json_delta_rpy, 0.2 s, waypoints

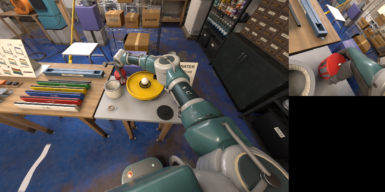R 770 -23 86, -1 0 -100, 98 18 -1, 93, tips 15 -6 125, 21 104 125, 4 99 125, -13 98 121, -28 98 105. Base. Camera 125 -25 600, 57 -18 -80, -31 -95 0

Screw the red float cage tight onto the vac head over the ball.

{"arm": {"position": {"x": 0.5, "y": -0.6, "z": 14.4}, "rotation": {"roll": -0.1, "pitch": -0.4, "yaw": 0.3}, "grip": 0.80, "thumb": {"thumb_x": 1.0, "thumb_y": 19.7, "thumb_z": 2.9}, "index": {"index_x": -0.4, "index_y": -11.0, "index_z": 2.7}, "middle": {"middle_x": 0.0, "middle_y": -9.6, "middle_z": 0.0}, "ring": {"ring_x": -0.1, "ring_y": 0.2, "ring_z": 0.0}, "little": {"little_x": -0.1, "little_y": 0.7, "little_z": 0.1}}, "base": {"forward": -0.2, "left": 0.0, "turn_left": 0.0}}
